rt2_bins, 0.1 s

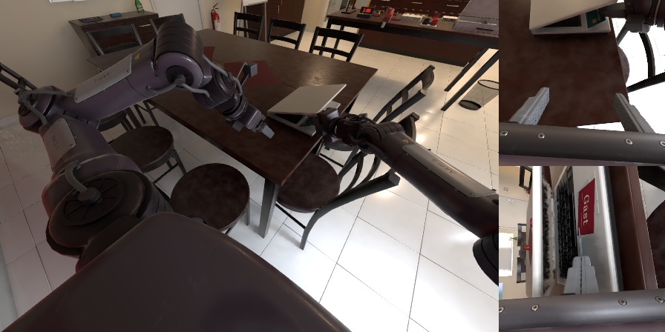R 707 210 56, 51 73 -45, 1 -53 -85, 0. L 451 298 142, 63 -10 -77, -15 -99 0, 90. Camera 114 52 458, 49 41 -77, 64 -77 0

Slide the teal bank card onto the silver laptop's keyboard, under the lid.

0 128 128 128 128 128 128 223 128 128 128 128 128 128 46
